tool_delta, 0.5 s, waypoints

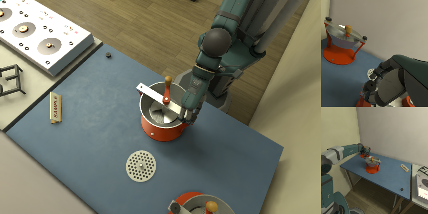R 125 548 227, 13 96 -23, -68 -8 -72, 32, tips 15 23 124, 21 71 125, 4 70 125. Camera 741, 3 90 43, 100 -3 0

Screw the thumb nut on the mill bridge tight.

R503498502517447423501t500500500i500500501m500500500
